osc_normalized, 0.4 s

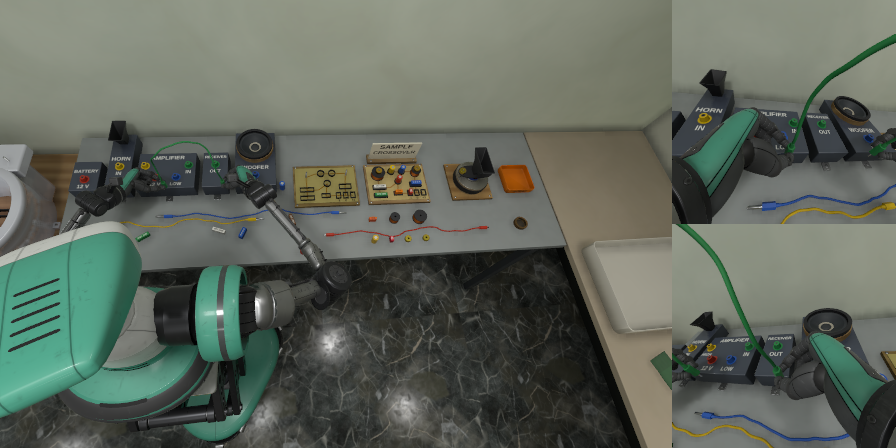R 530 -138 938, 12 73 -67, 99 -16 0, 0, tips 14 36 124, 16 58 126, 6 45 63, -10 43 56, -22 42 51. L 531 67 939, 13 -73 -67, -98 -18 0, 1, tips 14 -36 124, 16 -58 125, 7 -45 63, -10 -43 56, -22 -42 51. Base. Camera -131 -340 2003, 41 -14 -90, -10 -99 10

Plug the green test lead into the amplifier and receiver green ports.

[-0.002, 0.000, 0.001, 0.000, 0.000, 0.000, 1.00, 0.000, 0.000, 0.000, 0.000, 0.000, 0.000, 0.000, 0.000, 0.000, 0.000, 0.000, 0.000, 0.000, 0.000, 0.000, -0.003, 0.001, -0.002, 0.000, 0.000, 0.000, 1.00, 0.000, 0.000, 0.000, 0.000, 0.000, 0.000, 0.000, 0.000, 0.000, 0.000, 0.000, 0.000, 0.000, 0.000, 0.000, -0.009, 0.001, 0.001]
